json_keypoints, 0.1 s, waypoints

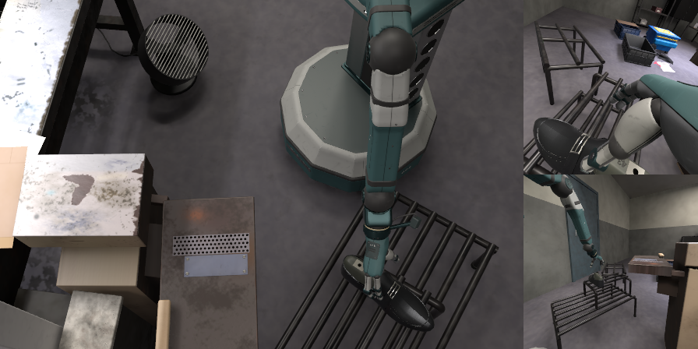R 456 567 608, -16 42 -90, 93 37 1, 91, tips 15 -6 124, 21 100 125, 4 100 126. Camera 857 687 2092, -20 -33 -92, -79 61 -5
{"arm": {"points": [475.0, 517.5, 715.9, 404.4, 546.7, 608.0, 507.2, 588.2, 608.9], "thumb": [15.0, -6.2, 124.4], "index": [21.1, 99.6, 125.2], "middle": [4.1, 99.9, 125.6]}}

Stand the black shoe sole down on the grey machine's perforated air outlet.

{"arm": {"points": [474.4, 517.0, 706.7, 403.8, 546.3, 598.8, 506.6, 587.8, 599.8], "thumb": [15.2, -5.4, 124.4], "index": [21.1, 100.2, 125.5], "middle": [4.0, 101.3, 125.3]}}
